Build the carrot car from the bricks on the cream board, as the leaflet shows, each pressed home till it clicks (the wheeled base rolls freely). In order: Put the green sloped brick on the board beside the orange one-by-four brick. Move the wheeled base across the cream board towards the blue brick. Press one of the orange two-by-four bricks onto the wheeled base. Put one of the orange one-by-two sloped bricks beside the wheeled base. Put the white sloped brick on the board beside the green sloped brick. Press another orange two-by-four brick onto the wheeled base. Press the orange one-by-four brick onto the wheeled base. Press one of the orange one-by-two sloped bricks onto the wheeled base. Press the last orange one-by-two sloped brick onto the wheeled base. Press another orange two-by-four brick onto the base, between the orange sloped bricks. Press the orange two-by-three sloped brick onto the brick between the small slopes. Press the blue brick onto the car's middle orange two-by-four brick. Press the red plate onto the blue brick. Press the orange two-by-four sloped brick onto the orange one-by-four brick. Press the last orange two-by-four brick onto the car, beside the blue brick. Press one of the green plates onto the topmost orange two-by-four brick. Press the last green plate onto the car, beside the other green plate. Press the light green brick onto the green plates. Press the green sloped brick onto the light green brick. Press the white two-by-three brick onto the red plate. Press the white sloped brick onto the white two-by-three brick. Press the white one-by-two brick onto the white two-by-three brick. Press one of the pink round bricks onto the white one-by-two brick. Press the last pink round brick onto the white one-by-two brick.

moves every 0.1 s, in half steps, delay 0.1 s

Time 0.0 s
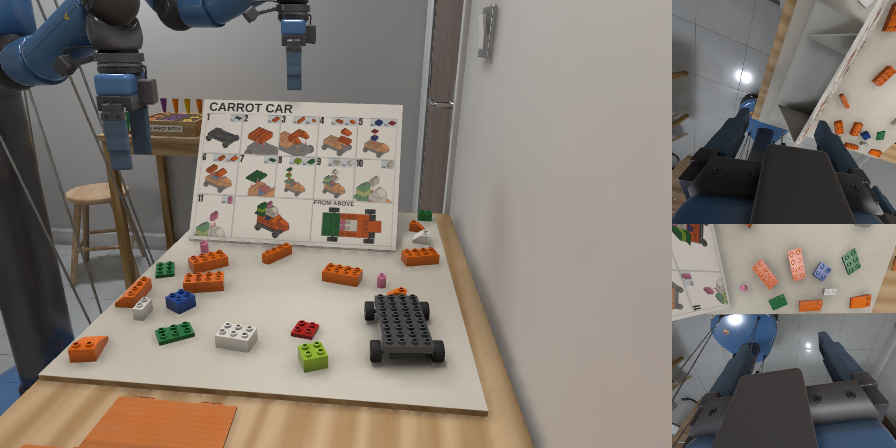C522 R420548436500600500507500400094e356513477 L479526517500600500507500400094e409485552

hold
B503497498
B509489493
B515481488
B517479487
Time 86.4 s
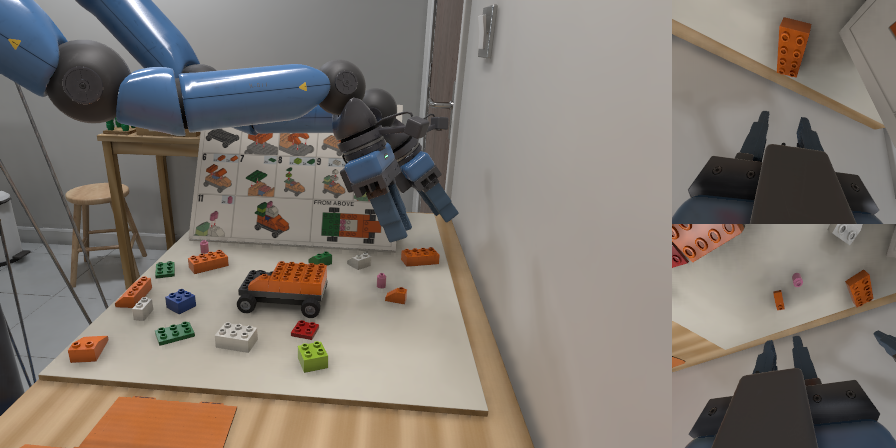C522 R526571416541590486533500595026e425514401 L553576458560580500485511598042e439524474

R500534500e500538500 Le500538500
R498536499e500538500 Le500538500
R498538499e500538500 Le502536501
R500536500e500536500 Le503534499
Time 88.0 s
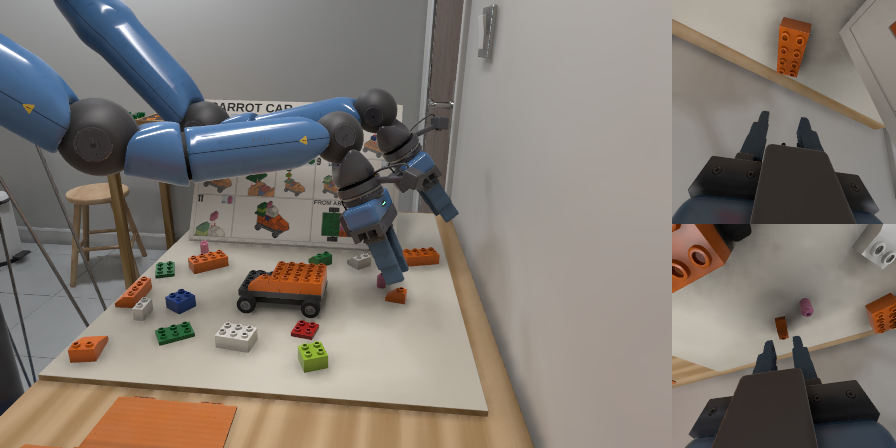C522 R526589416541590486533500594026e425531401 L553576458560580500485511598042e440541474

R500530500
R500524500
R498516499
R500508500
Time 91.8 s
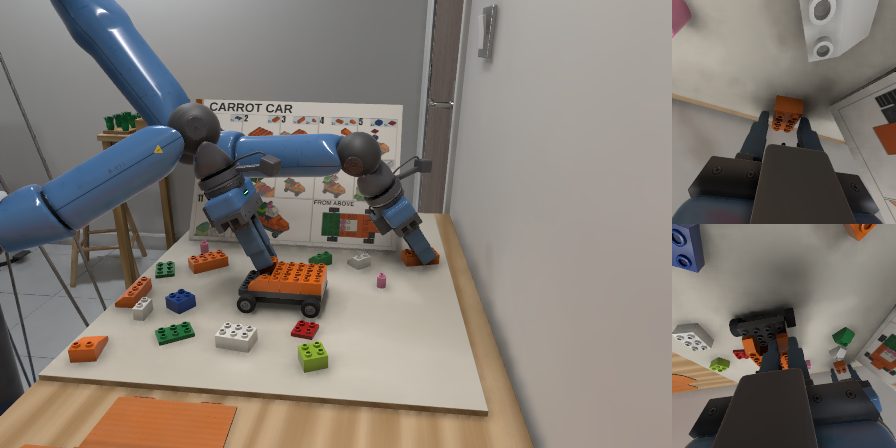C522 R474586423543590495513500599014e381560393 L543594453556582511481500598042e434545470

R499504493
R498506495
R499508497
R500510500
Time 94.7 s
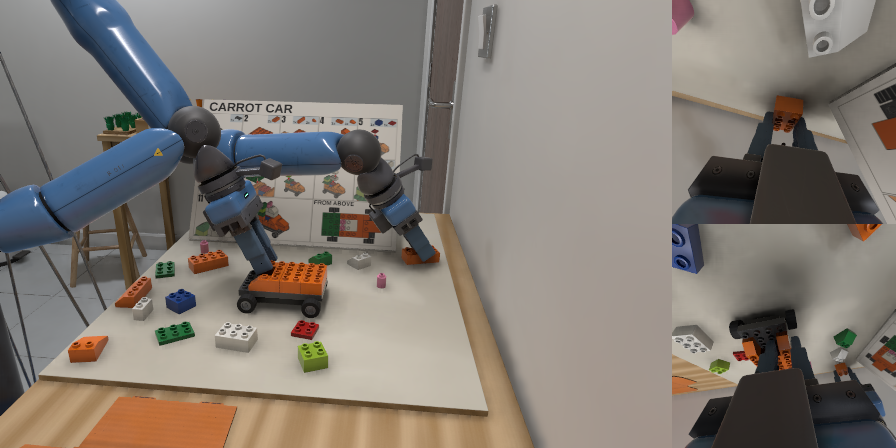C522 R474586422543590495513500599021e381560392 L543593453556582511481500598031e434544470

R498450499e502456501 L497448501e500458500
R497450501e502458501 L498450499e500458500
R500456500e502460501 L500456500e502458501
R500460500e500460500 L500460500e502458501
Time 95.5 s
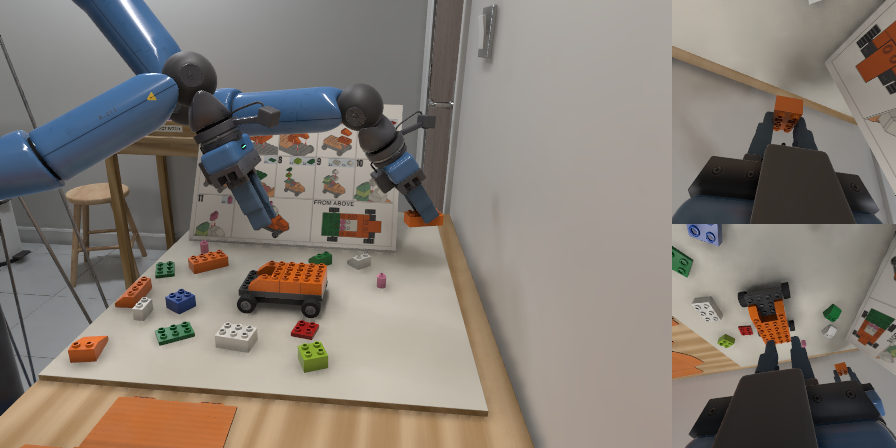C522 R474568422543590495513500599021e381542393 L543574453556582511481500598031e434526470

hold
hold
L500498500
R500498500500500500520
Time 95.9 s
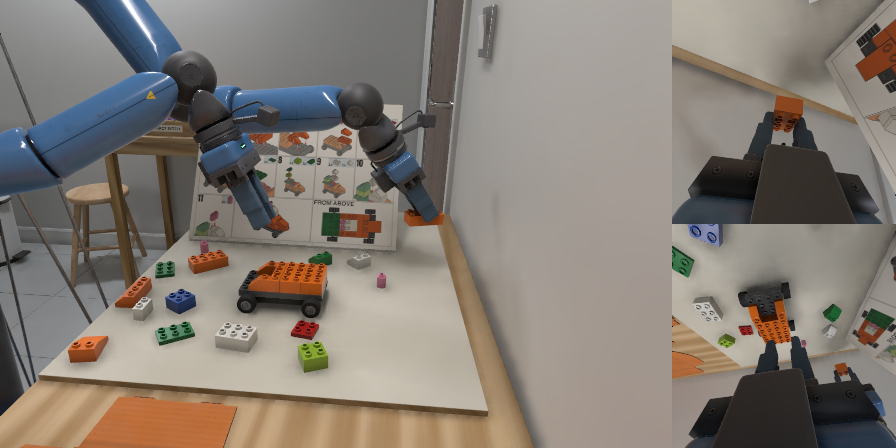C522 R474568422543590495513500599021e380541392 L543575453556582511481500598031e434525470

R487500490502502501500 L482496492
R468502474502504501500 L460496482500502500500
R450502460505512502500 L439498470500504500500
R435504449510522507500 L421496462500504500500
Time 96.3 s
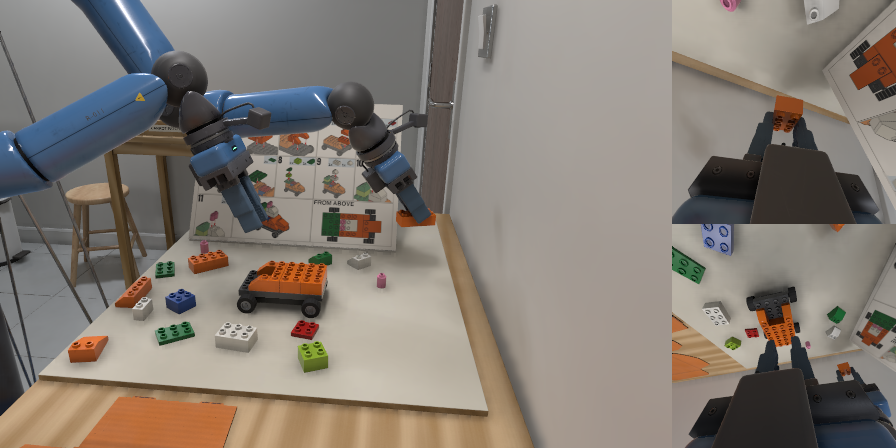C522 R469568419542591495515499599027e377542391 L538574450556582510482500598031e430528470

R424508439517536512500 L407496453499506502500
R416512433521548516500 L400498450499510502500
R412514432522558519500 L396498448499512502500
R411518431521564521500 L394500448502512501500
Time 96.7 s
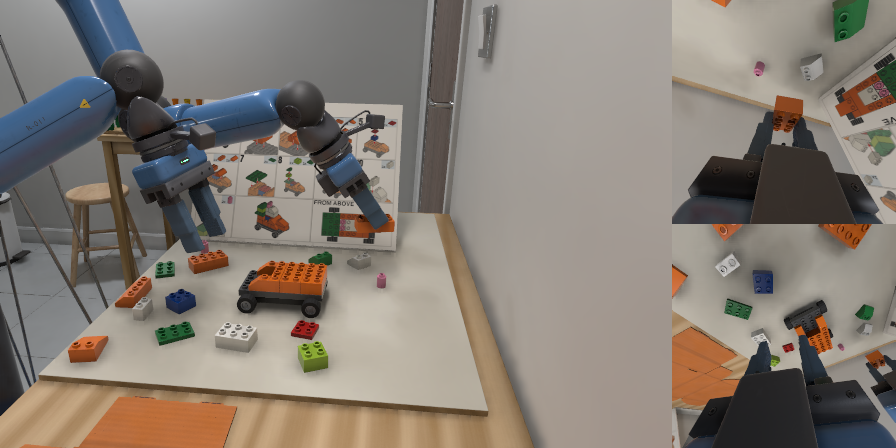C522 R452570405532595497544488589041e365544384 L517573440556583507488500599031e415536470

R414520433520568520500 L396500448502514501500
R417524436517570521500 L396502448499516502500
R422530440513570524500 L397504447499516502500
R426536445510568522500 L397508447500516500500
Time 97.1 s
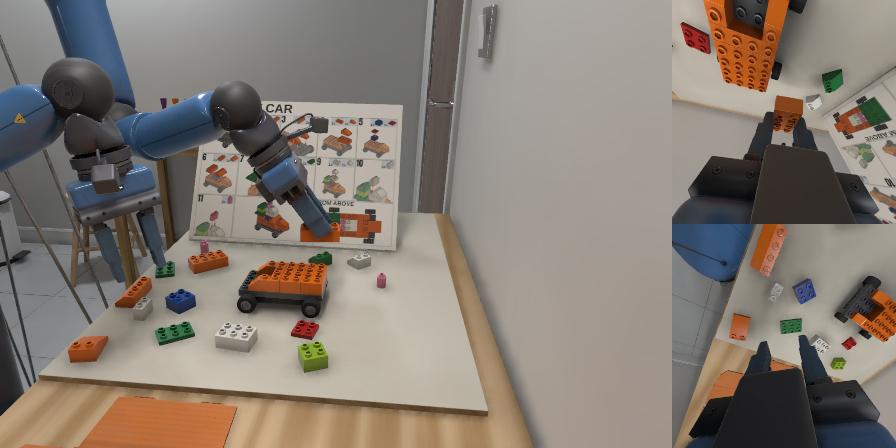C522 R434575390516599498584487553041e352544380 L494573428556583501499500600031e399541473

R438540452507558519500 L408512452500516500500
R451544462504546515500 L420514459500514500500
R469544477501532512500 L440520468500510500500
R485542489501518507500 L463524481500508500500
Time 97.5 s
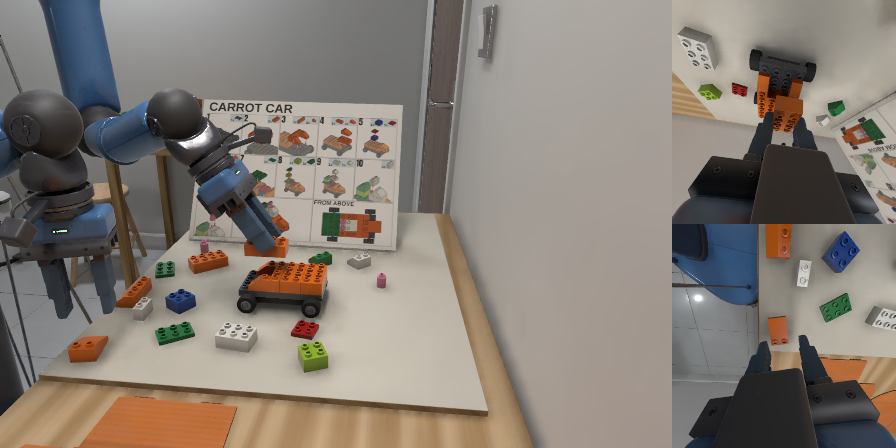C522 R421584381502600500599498514041e343543381 L474576419557582495510499600031e389544478

R495528496 L483518490
L493508497
L498502499
hold
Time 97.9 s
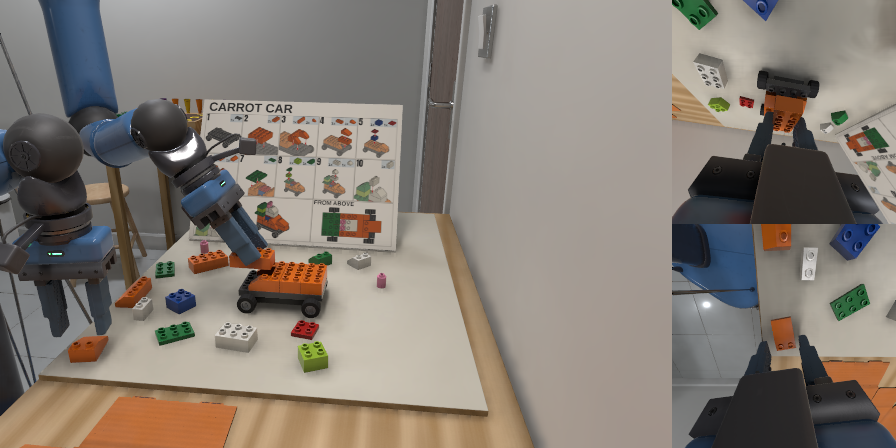C522 R420589380500600500600500509041e341543382 L471579417556582494512499599031e386544480

hold
R500508500 L500504500488500501500
R503520499497500501500 L500510500476500504500
R502528501 L499510502479500503500
R502530501 L499508502
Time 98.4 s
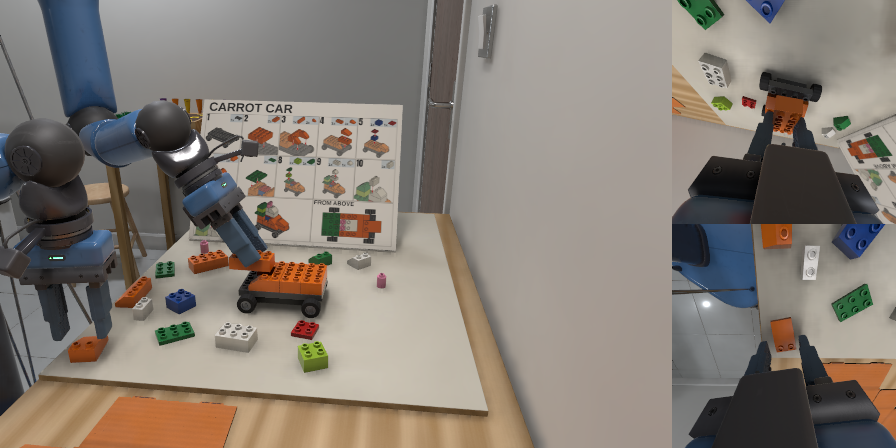C522 R420591380500600500600500510041e341543382 L471580417555582486512508599031e384544482

R498528499 L499504502498500499500
R499520497 L499502502
R500510500 L501504503
R500504500 L502506501
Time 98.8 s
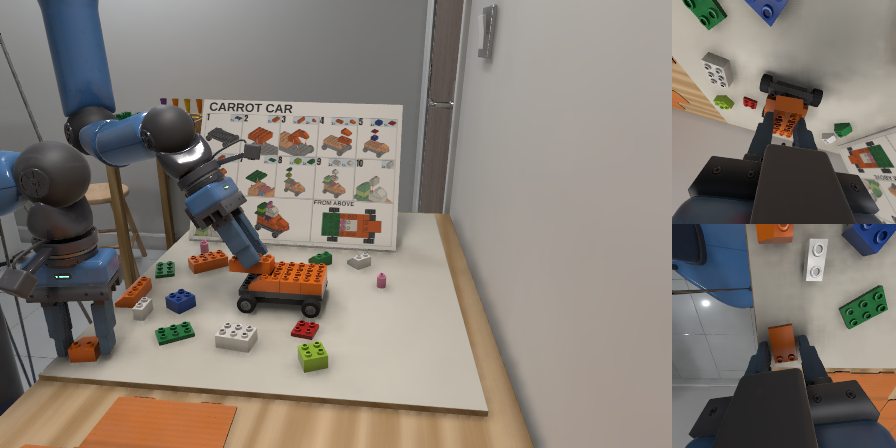C522 R420597380500600499600500510041e341543381 L471582417555582483512512599031e383544484

L500508500509500500500
L501510498523500497500
L502514496521500498500
L503512497509500500500
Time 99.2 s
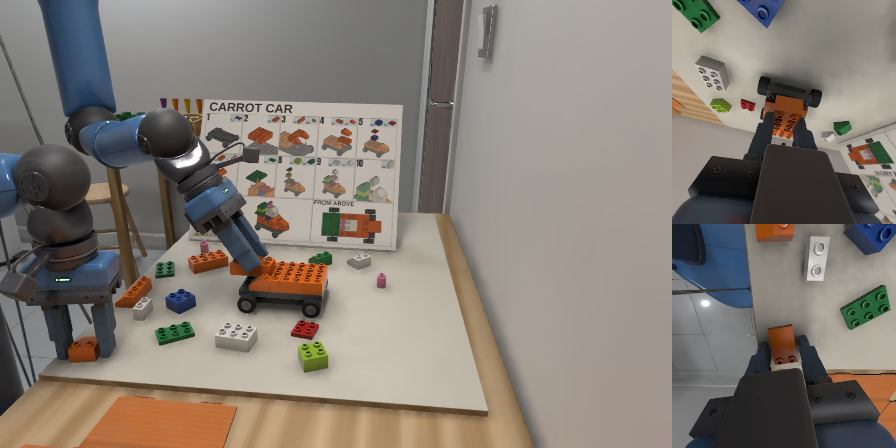C522 R420598380500600499600500510041e341543381 L471583417556582490512504599031e385544482

L501510498
L500508500
L500510500
L500514500
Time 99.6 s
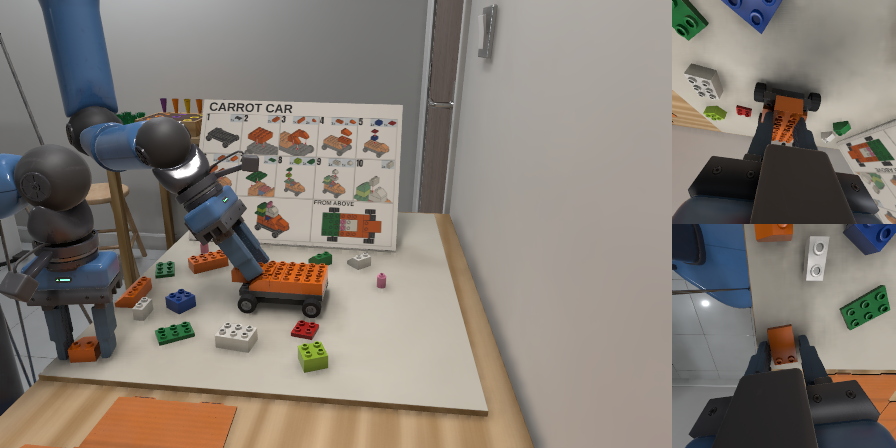C522 R420598380500600499600500510041e341543381 L471585417556582493512500599031e386544480

L497518501
L497522501
L500522500
L500520500
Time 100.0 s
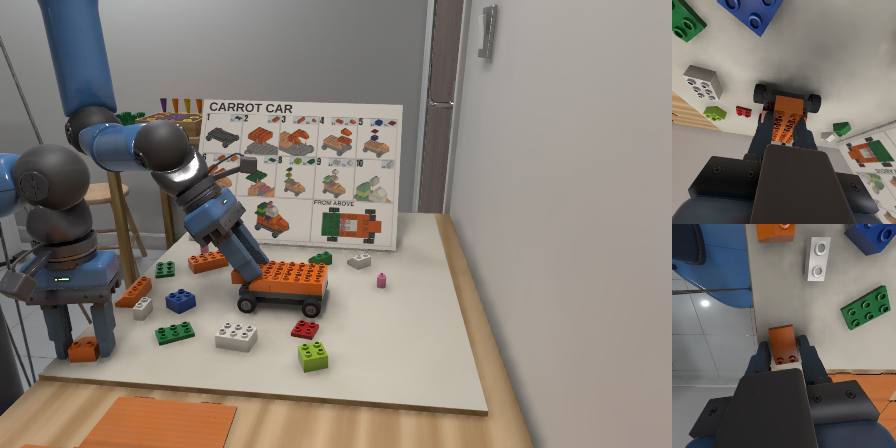C522 R420598380500600499600500510041e341543381 L471586417557582493512500599031e385544481

hold
hold
hold
hold
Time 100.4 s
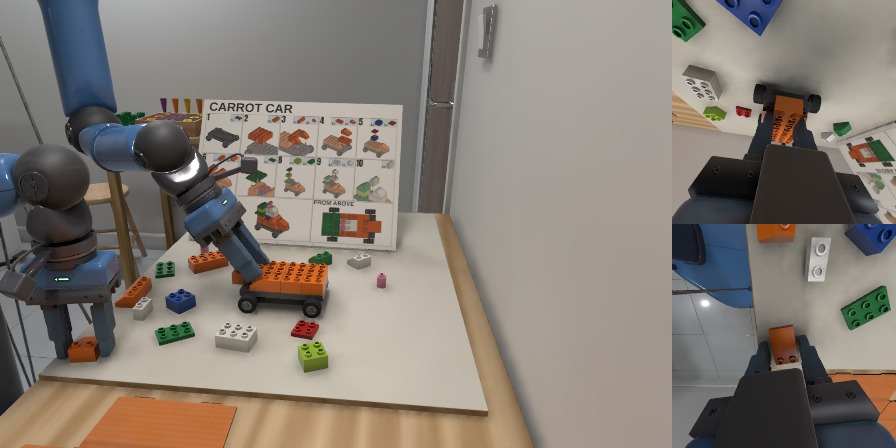C522 R420598380500600499600500510041e341543381 L471586416557582493512500599031e386544480

R504500500
R505500498
hold
hold
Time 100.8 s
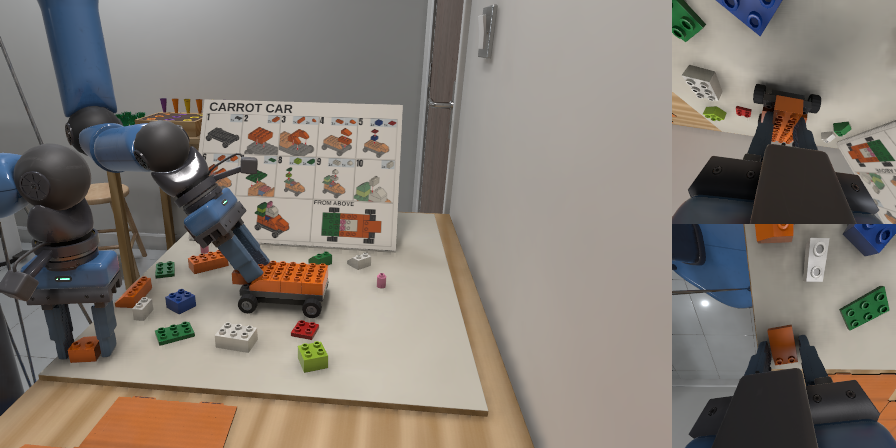C522 R420598380500600499600500510041e341543381 L471586416557582493512500599031e386544480

L497522501
L497526501
hold
hold
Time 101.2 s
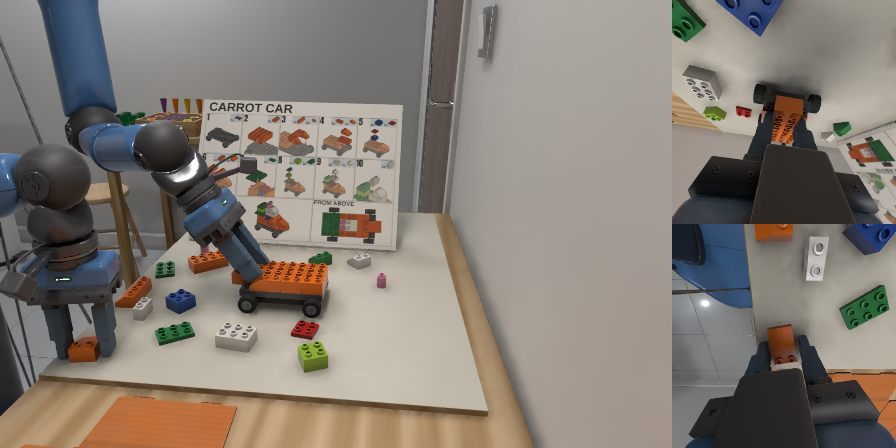C522 R420597380500600499600500510041e341543382 L471586416558581493512500599031e386544481

L500526500
hold
L500520500
L497508501
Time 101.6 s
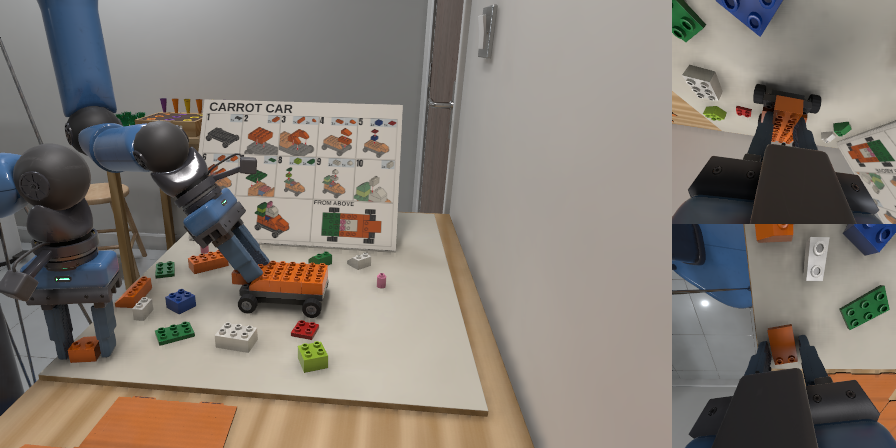C522 R420597380500600499600500510041e341543382 L471586416558581493512500599031e386544481

R503500499500500500460 L500502500500500504510
R501500498500500500460 L500502500501500503508
R500500500500500500460 L500502500499500502500
hold
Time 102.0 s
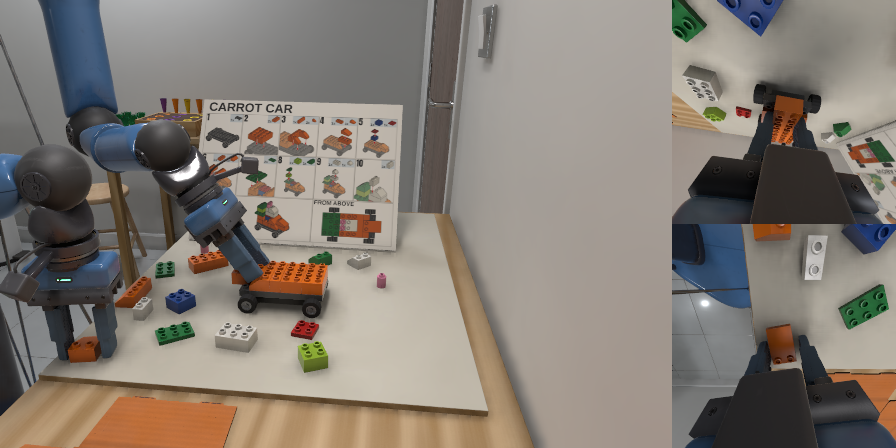C522 R421598380500600499600500510041e341543381 L471586416556582493512500599034e386544480

R499498502500500500490
R500500500500500500490
R500500500500500500490 L500486500
L497460501499498502500
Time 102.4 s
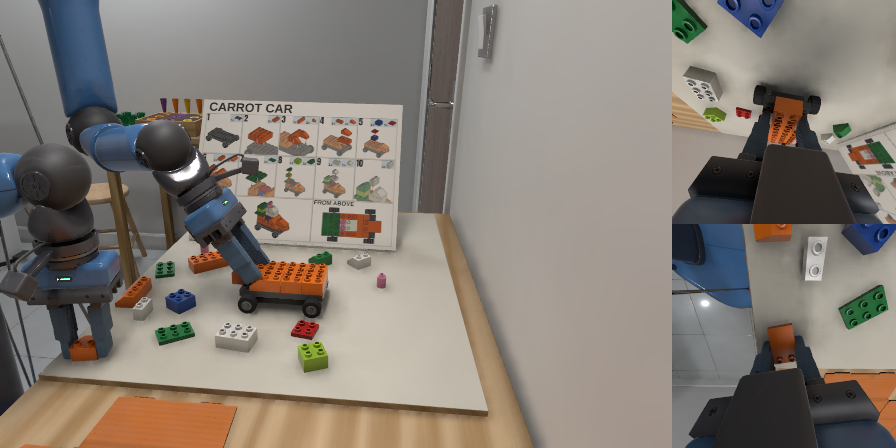C522 R421597380500600499600500510031e341543381 L471587417556583493512501599039e386544481

R503488503500498500500 L476452509489488506500
R508466506500492500500 L441464524472472514500
R523450517500480500500 L408482537459458523504
R543448535500464500500 L390494544452448529500
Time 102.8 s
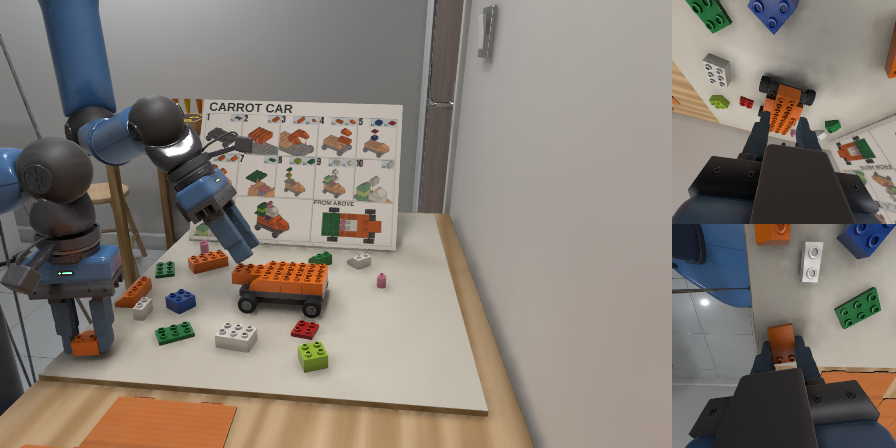C522 R422594380500600499599500512031e342543381 L465578419552585490501511599039e383544484

R566456552500448500500 L384502546450444532500
R584464562502436501500 L384508546453444536500
R592470568502428501500 L395512542457448536500
R595476572502426501500 L409516536465454533500
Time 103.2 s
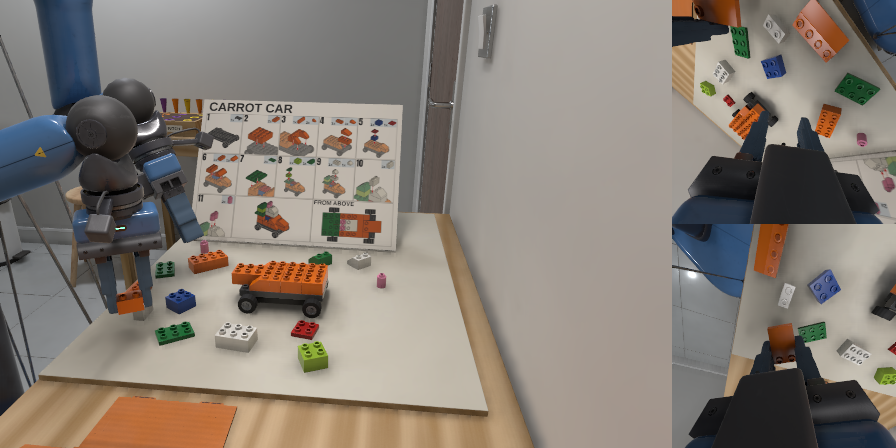C522 R435584391500600499588500547031e358545381 L441578429539589477457540581043e367542502

R593482571500426500500 L429518527475464526500
R591488570501426498500 L448520518483474519500
R584494562503434499500 L470516513490484513500
R573498553503444499500 L489508506
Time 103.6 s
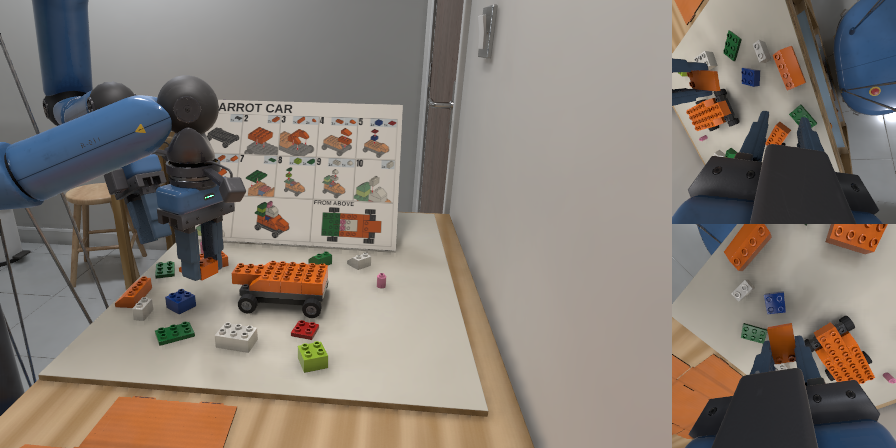C522 R455580406500600499549501587031e381541387 L425581435529590468430543556043e357537515

R556504541501456498500 L497502501
R540510529501468498500
R523510517501480498500
hold
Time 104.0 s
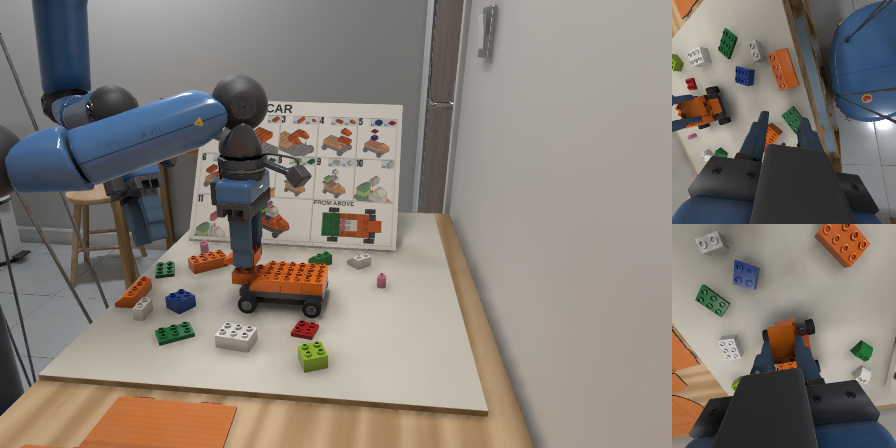C522 R468581416500600500516500599031e393536392 L423582436528590467427542554043e356536516

hold
hold
R500500500
hold
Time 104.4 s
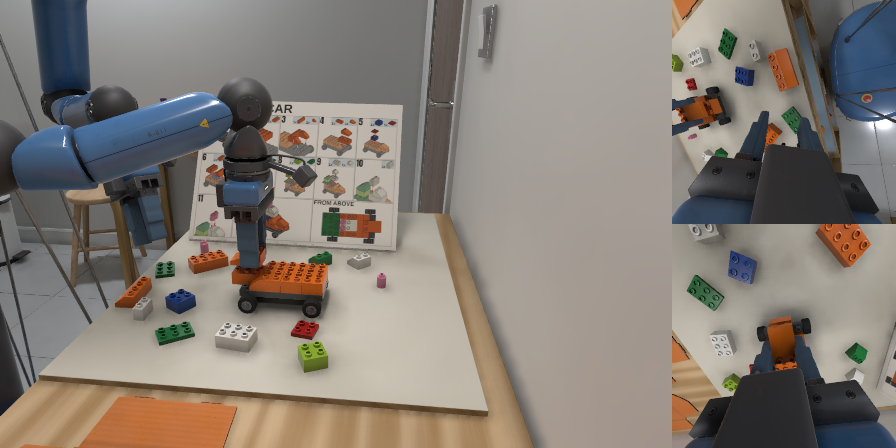C522 R469582417500600500512500599031e394536393 L423582436528590467427542554043e356536516

hold
R499500502
hold
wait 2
R501504498
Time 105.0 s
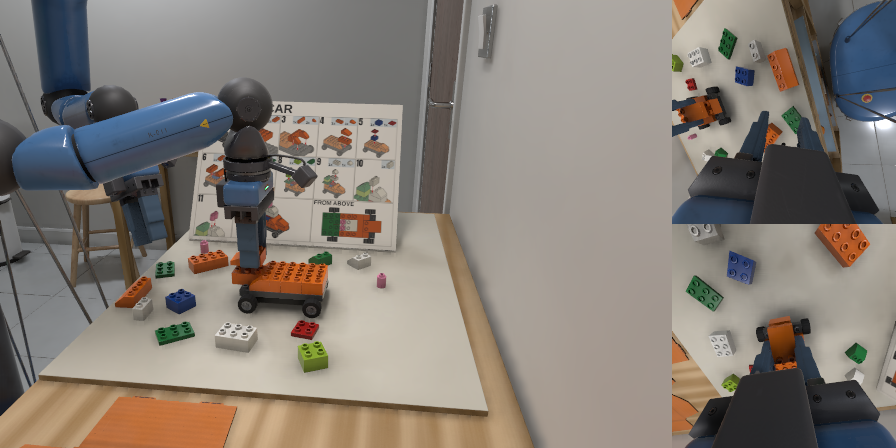C522 R469582417500600500512500599031e394536393 L423582436528590467427542554043e356536516

R501508498
R501510498
R500510500
R501508503
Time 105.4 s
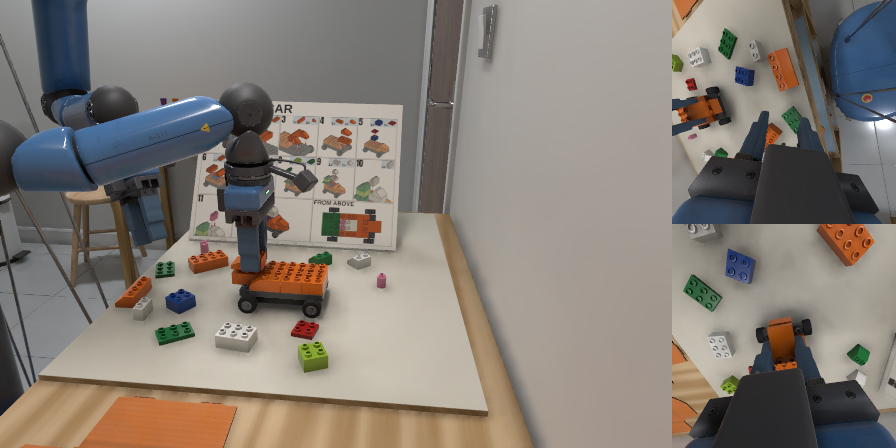C522 R470583417500600500512500599031e394536393 L423582436528590467427542554043e356536516

R500504504
R500506504
R500510504
R499516502
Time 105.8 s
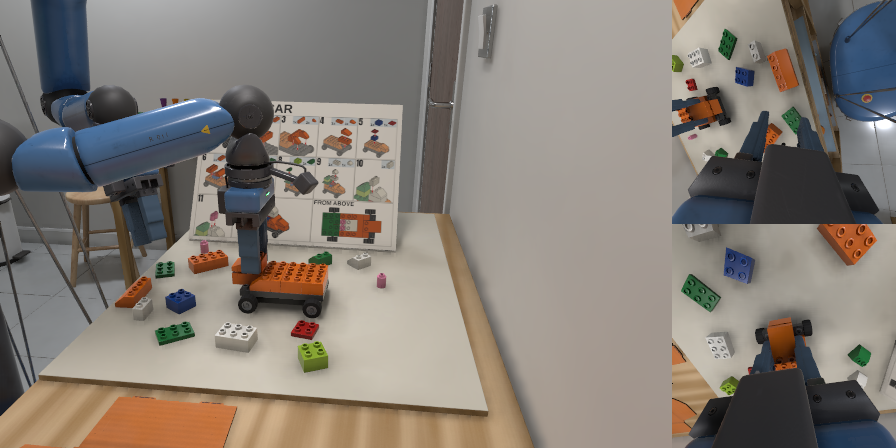C522 R470584417501600500513500599031e394536393 L423582435528590467427542554043e356536516

R497520501
R497524501
R497526501
hold
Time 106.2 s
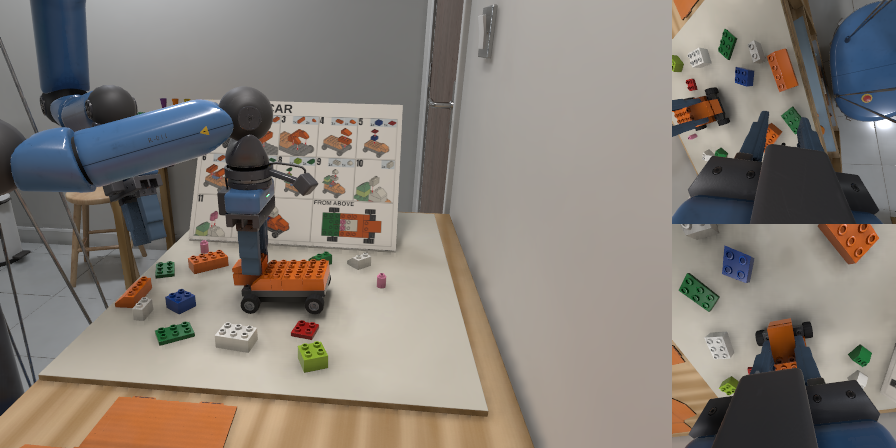C522 R470585417501600500513500599031e394536393 L423582436528590467427542554043e356536516

hold
hold
hold
hold
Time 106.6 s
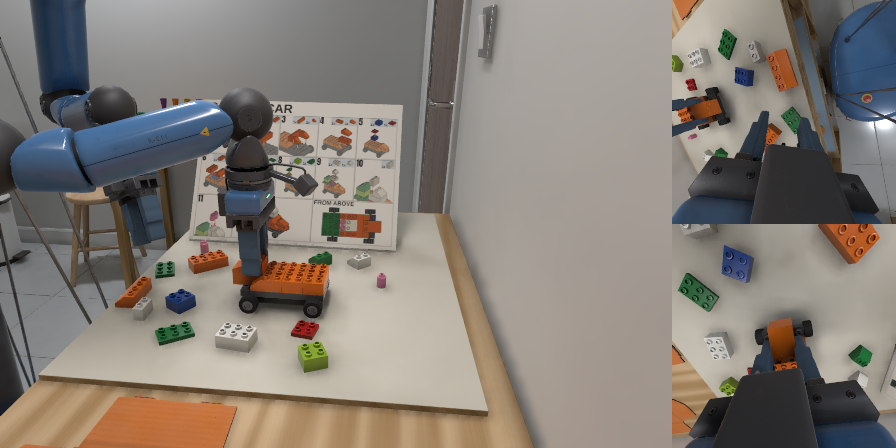C522 R470585417501600500513500599031e394536393 L423582436528590467427542554043e356536516

hold
hold
hold
R497512501
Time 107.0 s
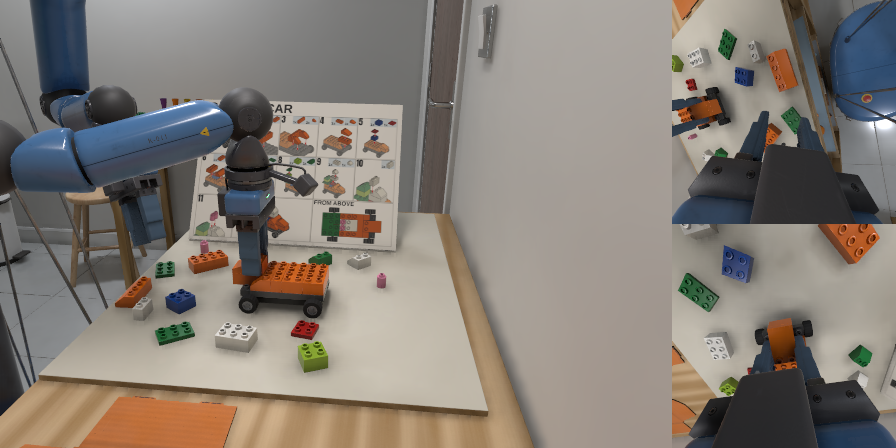C522 R470585417501600500513500599031e394536393 L423582436528590467427542554043e356536516

R497502501501498503510
R499500502501498503507
hold
hold
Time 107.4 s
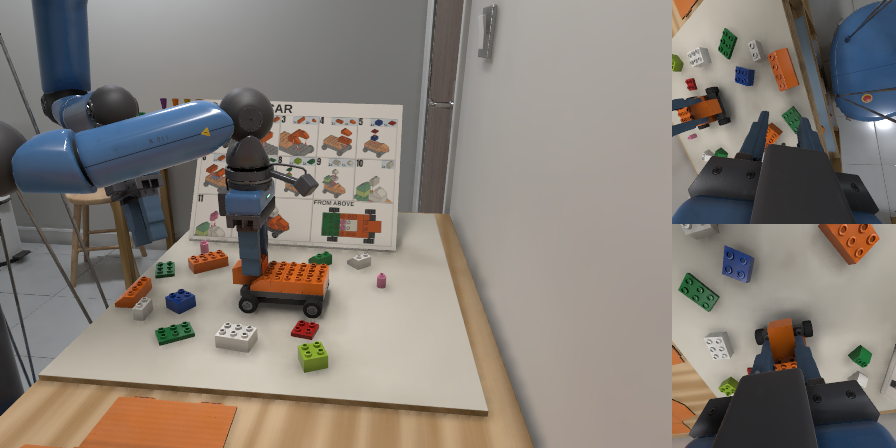C522 R470585417501600500512500599034e394536393 L423582436528590467427542554043e356536516

R497494501
R498472499
R495452498501500498500
R465454491503500488500
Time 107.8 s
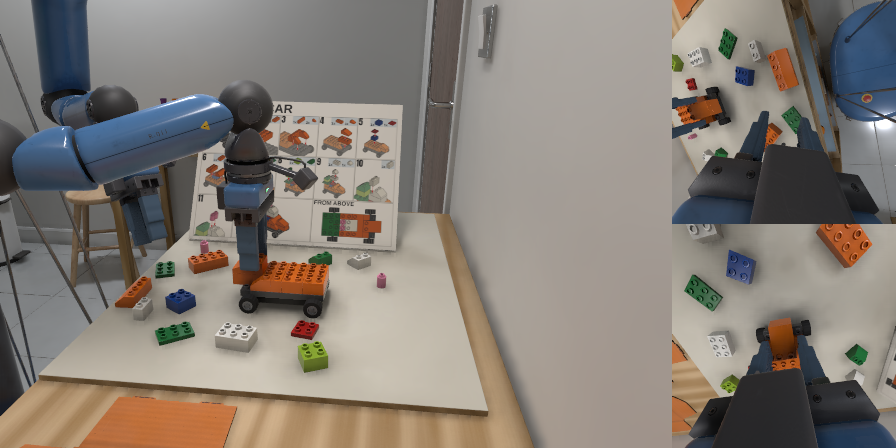C522 R469581417501600500512500599038e394536393 L423582436528590467427542554043e356536516

R427468482505498480500
R397484475505496478500
R383496473504496482536
R379504471503496488500
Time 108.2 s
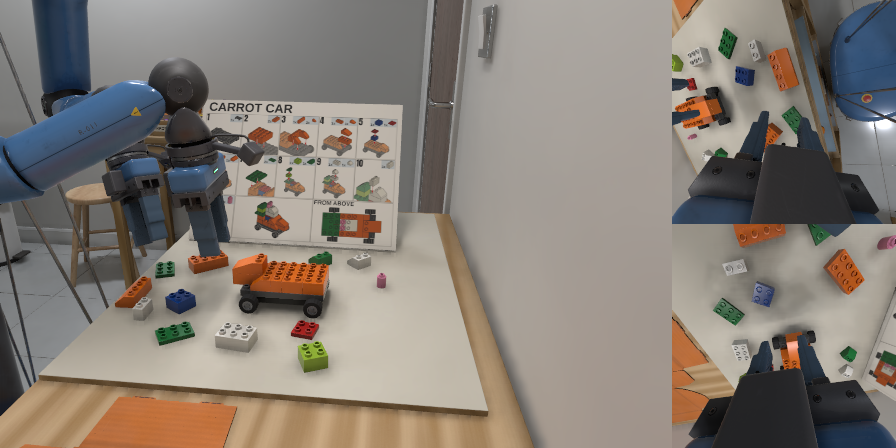C522 R453575413514599504510495599038e377542388 L423582436528590467427542554043e356536516

R380508470500498496500
R380512470497498503500
R377512471497498507500 L503500497
R375512470496498509500 L510490487505500504500
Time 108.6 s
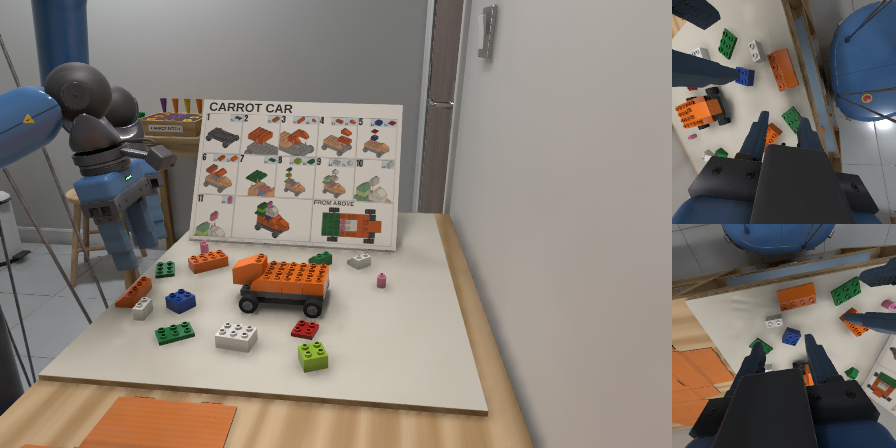C522 R426576406517599504508495600065e349544378 L423582436528590467427542554043e355536516

R377512471495496511500 L519482473509500509500
R390512472495498511500 L531488455516500514500
R406510475496500509500 L543498440522500519500
R430508479497500507500 L551508431528500521500
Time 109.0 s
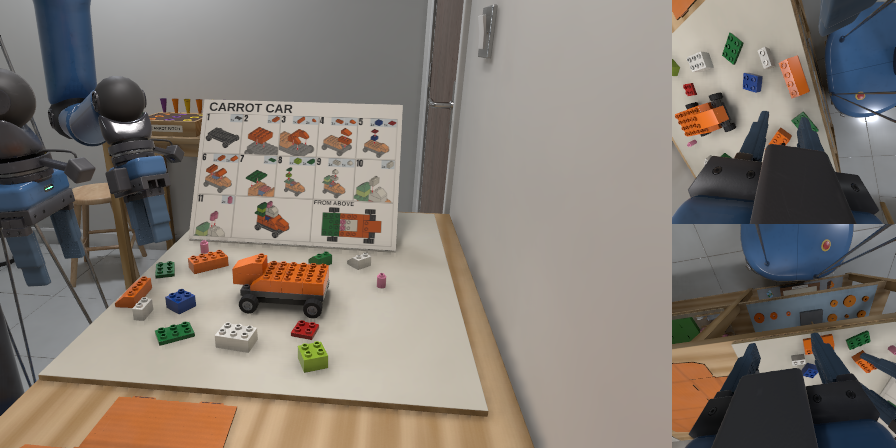C522 R401579400510599500506499600074e327538367 L428580428520595475424531557043e364541506

R451506487 L554516430529500524500
R474504495 L547520436526500521500
R492502499 L537522448521500516500
L524526467513500510500
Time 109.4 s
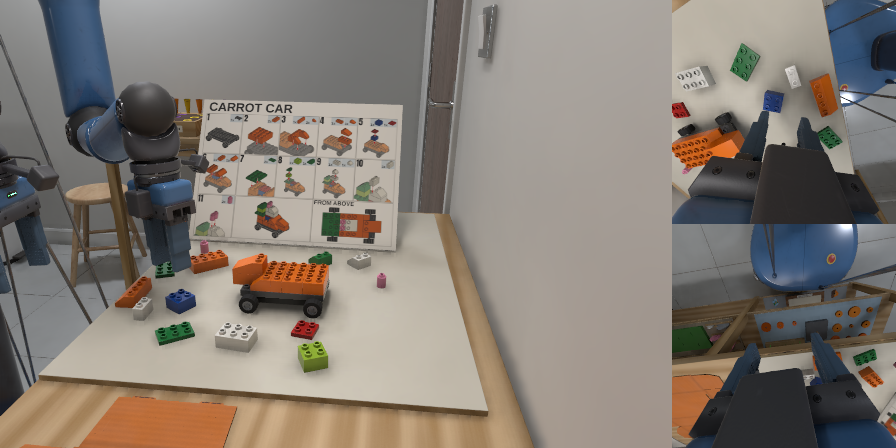C522 R392580398508600499506500600074e319533359 L439584414505600495421507561043e386544480

L515526481506500507500
L506516492503500503500
hold
hold
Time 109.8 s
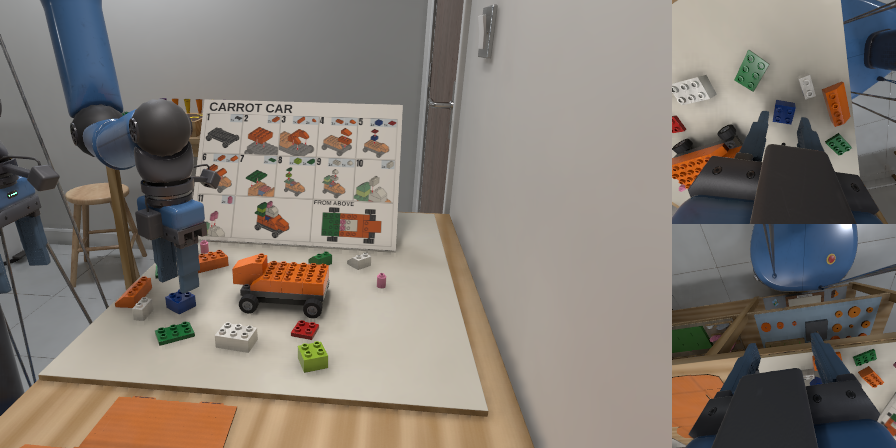C522 R392580398508600499506500600074e319533359 L442588410500600500421499561043e393542471

L500512500
L500526500498500499500
L500532500
L500530500
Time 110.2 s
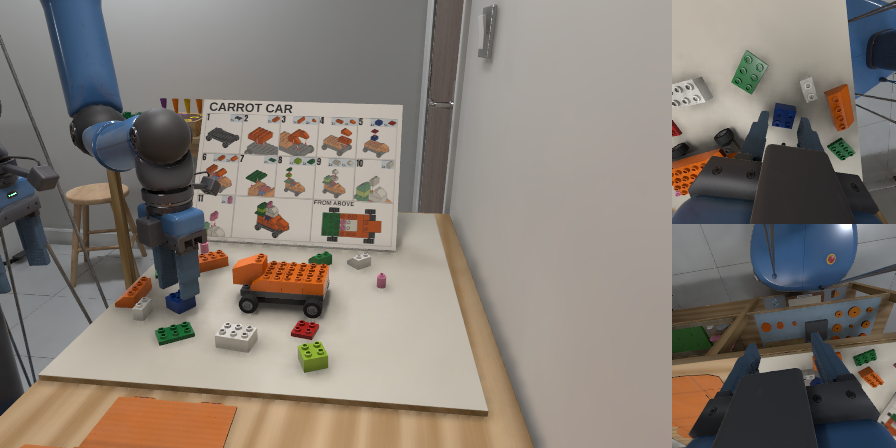C522 R392580398508600499506500600074e319533359 L442592410500600500421500561043e392542472

L500524500
L500518500
hold
hold
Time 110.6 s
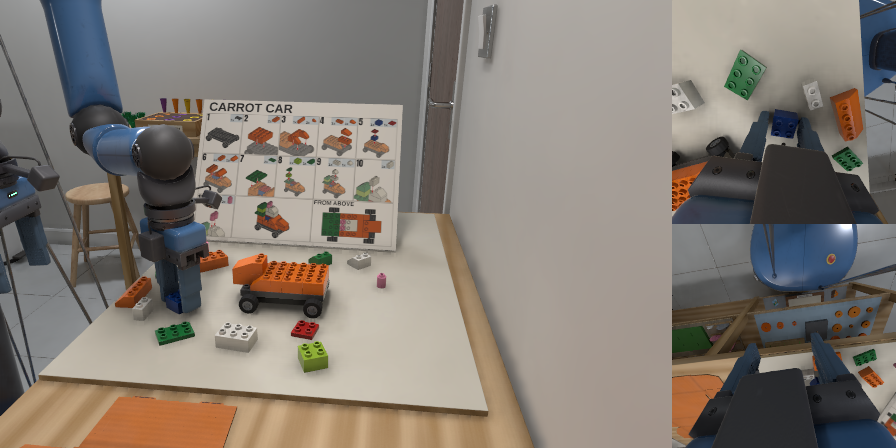C522 R392580398508600499506500600074e319533359 L442597410500600500421500561043e392543472

L498500499500500500460
L498500499500500500460
L500500500500500500460
L500498500500500500467
